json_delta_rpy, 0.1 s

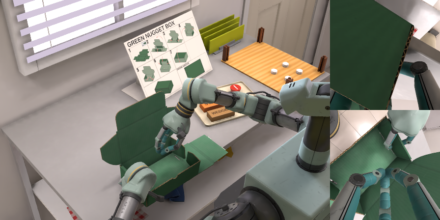R 517 24 151, 12 49 -86, 91 29 30, 0, tips 0 -7 148, 6 4 148, -8 4 148. L 536 143 21, 51 -22 -83, -65 53 -54, 7, tips 0 10 144, 13 -9 146, -8 -2 143. Base. Camera -269 710 1164, 58 -52 -63, -66 -75 0

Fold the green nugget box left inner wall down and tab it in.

{"right": {"position": {"x": 3.5, "y": 12.4, "z": -4.0}, "rotation": {"roll": 0.0, "pitch": 0.0, "yaw": 0.3}, "thumb": {"thumb_x": 0.0, "thumb_y": 1.1, "thumb_z": 0.1}, "index": {"index_x": -0.8, "index_y": -0.9, "index_z": -0.4}}, "left": {"grip": 0.00}}
